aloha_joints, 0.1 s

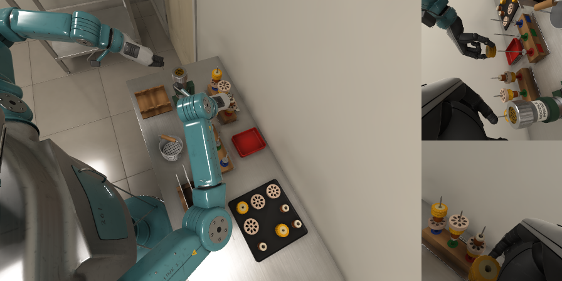R joints 73 -3 -60 80 29 -86 74, 559 110 213, 1 31 -95, 100 -5 0, 24, tips 15 20 124, 15 73 125, 6 44 65. L joints 31 90 -19 131 68 -45 -24, 474 349 272, 58 32 -74, -50 87 -1, 14, tips 15 -26 125, 16 -67 126, 6 -44 74. Torso joints 323. Base. Camera 318 -204 822, 26 32 -91, 84 -53 5
[0.541, 1.574, -0.336, 2.281, 1.191, -0.778, -0.415, 0.15, 0.015, -0.026, 0.125, 0.016, -0.067, 0.126, 0.006, -0.044, 0.074, 1.278, -0.061, -1.054, 1.396, 0.499, -1.499, 1.290, 0.25, 0.015, 0.020, 0.124, 0.015, 0.073, 0.125, 0.006, 0.044, 0.065, 0.323, 0.000, 0.000, 0.000]

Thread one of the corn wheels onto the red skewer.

[0.541, 1.573, -0.336, 2.280, 1.191, -0.778, -0.415, 0.15, 0.015, -0.026, 0.125, 0.016, -0.067, 0.126, 0.006, -0.044, 0.074, 1.272, -0.052, -1.067, 1.400, 0.500, -1.488, 1.298, 0.09, 0.015, 0.025, 0.124, 0.015, 0.067, 0.124, 0.006, 0.044, 0.065, 0.323, 0.000, 0.000, 0.000]
